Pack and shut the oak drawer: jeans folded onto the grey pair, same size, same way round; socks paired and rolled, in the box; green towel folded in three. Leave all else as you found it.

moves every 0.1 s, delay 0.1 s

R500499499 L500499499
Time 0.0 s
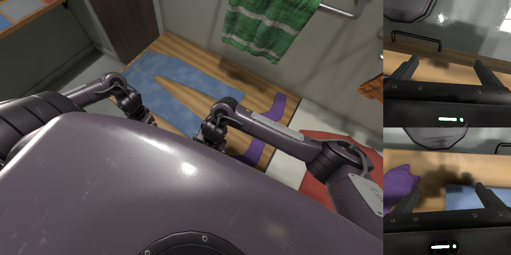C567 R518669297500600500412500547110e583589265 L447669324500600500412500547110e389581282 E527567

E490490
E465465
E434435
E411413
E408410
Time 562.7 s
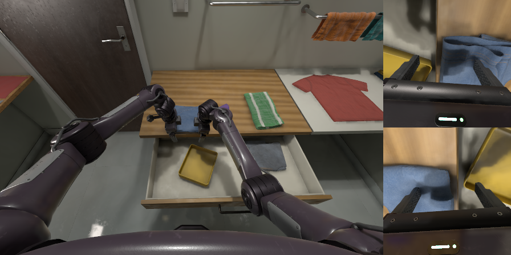C552 R512666375489597522502522402108e548610279 L479665375511598517498483599108e433581303 E500552

L500498506497500500500
L500498507497499501500
L499498507497499501500
L499496509
L498493514500499500503e537484504
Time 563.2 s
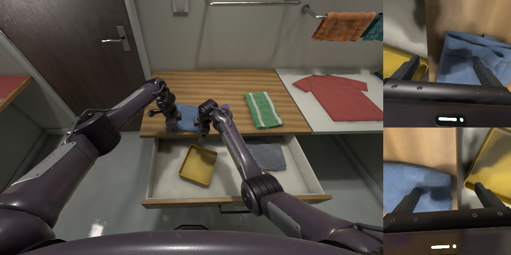C552 R511666375489597522502522402108e548610279 L479664380510599512498488599108e446575306 E500552

L500497507499500500500e536485502
L504505494496501500500e517496500
L501502496497500500500e496508498
L496500497497499500500e491510498
L495499497
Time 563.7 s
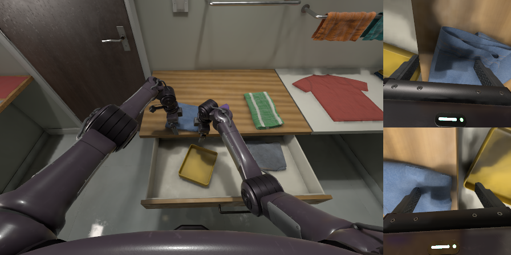C552 R512666375489597522502522402108e548610278 L480663384511599508498492600110e452574306 E500552

L496500497
hold
hold
hold
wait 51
L494494501505499501500
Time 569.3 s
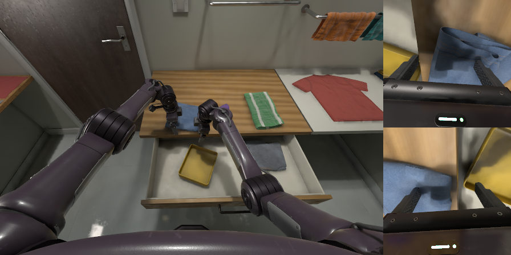C552 R512666375489597521502522402108e548610279 L480663384511599508498492600110e451574306 E500552

L494491500510499501500
L496494494510499500500e462526489
R501502497 L497495493510500500500
L497495497510502500500
L495497499510505500495
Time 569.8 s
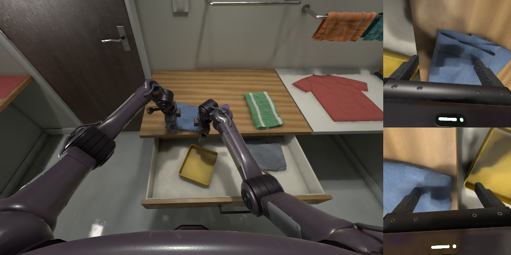C552 R512666374489597522502522402108e548610278 L478659383510596527499473596110e433587299 E500552

R501502498499500500500 L495498501510507500500
L496499501508507500500
L498499503506506499497
L500499504504504499495
L501499505502502500500
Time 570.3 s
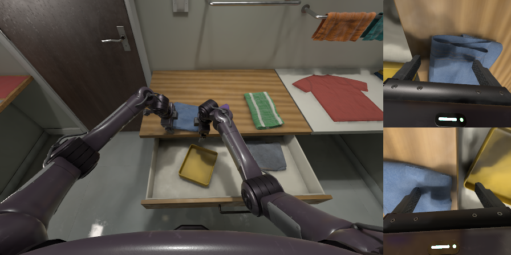C552 R512666375489597522502522403108e548610278 L476659385515591538509461592100e424590295 E500552

L501499505502502500500
L501498505502502500500
R501502497 L501499505502502500496
L502499505
L501499506502501500500
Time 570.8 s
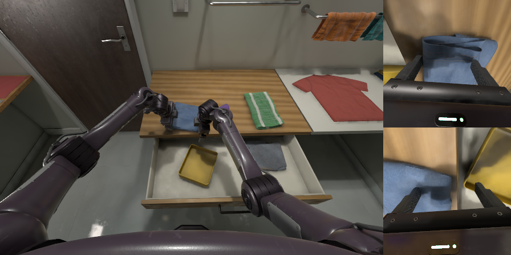C552 R512666374489597522502522403108e548610278 L477659388516590540512458590096e425589296 E500552

L502499506
L502499506501501500496
L502499507
L502499508501501500500
L503499508501501500497
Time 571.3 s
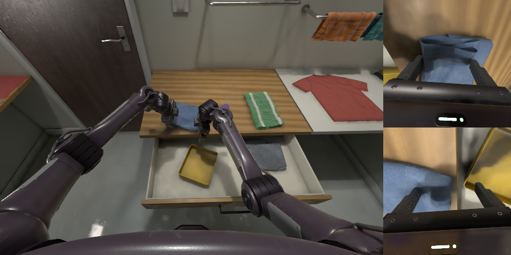C552 R512666374489597522502522403108e548610278 L478659393517589541514456589092e428588298 E500552

L503500508
L502500505
hold
hold
hold
L500493496
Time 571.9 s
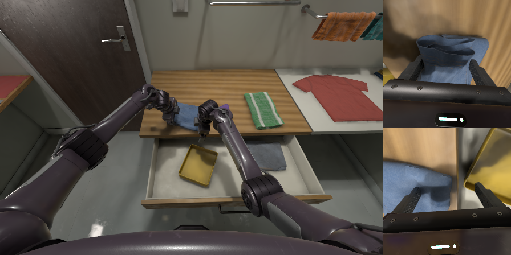C552 R512666374489597522502522403108e548610278 L478659395517589542514456589089e431586299 E500552

L500487494
L500485494
L501486496500500500495
L500486499503500500500
L499485502505500501500
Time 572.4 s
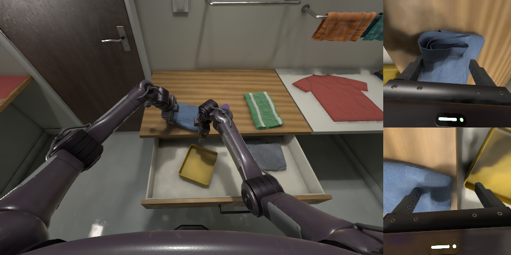C552 R512666374489597522502522403108e548610278 L478652394517589543514454588089e426586298 E500552

L498485504506500501500
L497485507506500501500
L497487509506500501495
L497487511506500501500
L497490512506500501495
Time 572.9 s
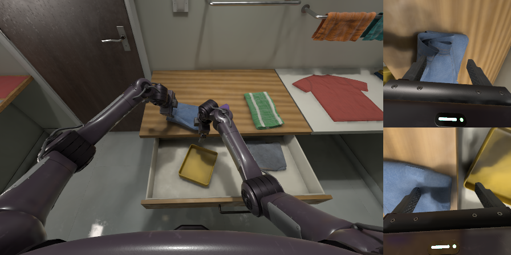C552 R512666374489597522502522403108e548610278 L476645398515584553515445582079e423585298 E500552

L498494512506500501500
L500498512505500501495
L501501513505500500500
L502504514505500500495
L502508516504501500500
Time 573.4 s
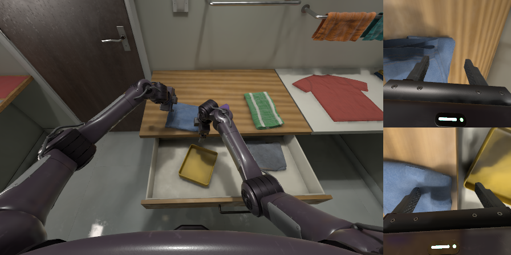C552 R512666374489597522502522403108e548610278 L476645406514578561515438577064e424585299 E500552

L504510518504501500495
L505512519504500500500
L506515519504500500495
L505516518504500500500
L503510511503500500495
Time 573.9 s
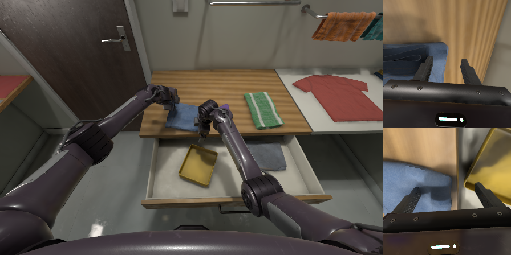C552 R512666374489597522502522403108e548610278 L478652417515574566516433572054e439582302 E500552

hold
L500498498501500500495
L500498497
L500499497500500500495
hold
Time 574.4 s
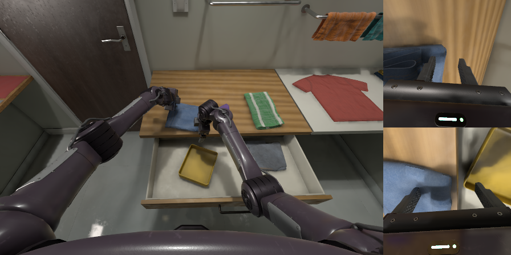C552 R512666374489597522502522403108e548610278 L478653418515573567516432571039e441582303 E500552

L500499497500500500495
hold
L500499497500500500495
hold
L500498498500500500495
